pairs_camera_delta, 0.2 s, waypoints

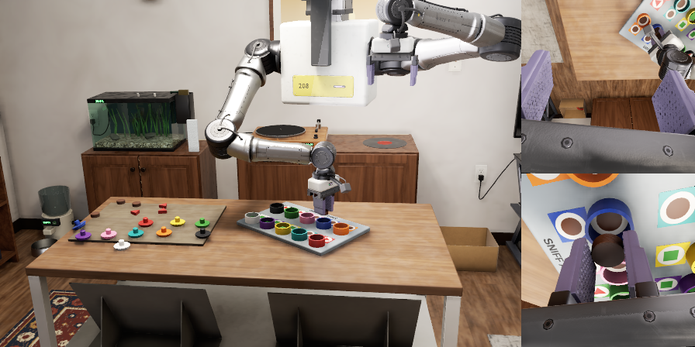R 197 109 1725, 3 95 30, -71 23 -66, 28. L 332 -238 1399, 3 95 30, -93 -8 36, 94. Base. Camera 705, -3 -95 -30

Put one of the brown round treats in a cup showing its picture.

R: position x=+1 y=+12 z=+3 rotation rx=-0.2 ry=+0.0 rz=-0.2 grip=-4 | L: position x=+0 y=+0 z=+0 rotation rx=+0.0 ry=+0.0 rz=+0.1 | base forward=+0 left=+0 turn_left=+0.0
